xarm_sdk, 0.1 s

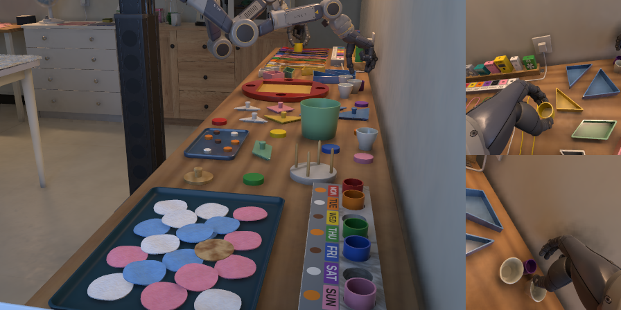R 705 -10 76, 8 -11 -99, 91 42 3, 42, tips 15 19 125, 24 75 125, 7 75 125, -10 40 66, -21 39 60. L 459 327 116, 10 -40 -91, -94 -34 5, 29, tips 16 -24 124, 23 -68 125, 6 -68 125, -10 -43 56, -22 -42 51. Base. Camera 640 -1758 384, -21 92 -35, 98 22 -1
right.set_servo_cartesian([704.9, -10.4, 76.2, 178.4, 7.7, 114.4])
right.set_gripper_position(369)
right.move_thumb(14.9, 18.6, 124.8)
right.move_index(23.9, 75.4, 125.3)
right.move_middle(6.7, 75.3, 125.1)
right.move_ring(-9.7, 40.3, 66.1)
right.move_little(-21.3, 38.8, 59.6)
left.set_servo_cartesian([459.0, 326.7, 116.5, 176.9, -24.1, -69.0])
left.set_gripper_position(259)
left.move_thumb(16.1, -23.8, 124.1)
left.move_index(23.3, -67.7, 125.3)
left.move_middle(6.4, -68.3, 124.7)
left.move_ring(-10.1, -43.0, 56.1)
left.move_little(-21.7, -41.6, 50.8)
base.move(0.0, 0.0, 0.0)

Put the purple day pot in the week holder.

right.set_servo_cartesian([707.7, -5.2, 73.1, 177.8, 7.8, 114.5])
right.set_gripper_position(368)
right.move_thumb(14.8, 18.9, 124.8)
right.move_index(23.9, 75.3, 125.3)
right.move_middle(6.7, 75.2, 125.1)
right.move_ring(-9.7, 40.4, 65.6)
right.move_little(-20.7, 39.3, 59.8)
left.set_servo_cartesian([458.8, 326.3, 116.8, 176.9, -24.0, -69.1])
left.set_gripper_position(128)
left.move_thumb(17.3, -35.7, 121.9)
left.move_index(22.2, -60.4, 123.4)
left.move_middle(6.2, -63.7, 123.1)
left.move_ring(-10.4, -42.6, 55.9)
left.move_little(-21.4, -41.6, 50.7)
